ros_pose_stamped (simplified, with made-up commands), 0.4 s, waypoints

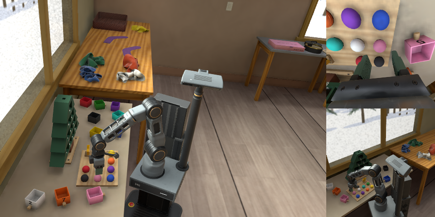R 311 -249 102, 0 0 -100, 77 64 0, 53. Base. Camera 1379 351 1261, -83 -22 -51, -32 94 13
pose: {position: {x: 0.3107, y: -0.2492, z: 0.1020}, orientation: {x: 0.425, y: 0.905, z: 0.002, w: 0.000}}
gripper: {position: 0.0528}
base: {forward: 0.0000, left: 0.0000, turn_left: 0.000}

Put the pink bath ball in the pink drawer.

pose: {position: {x: 0.3106, y: -0.2490, z: 0.0880}, orientation: {x: 0.425, y: 0.905, z: 0.002, w: 0.000}}
base: {forward: 0.0001, left: 0.0000, turn_left: 0.000}
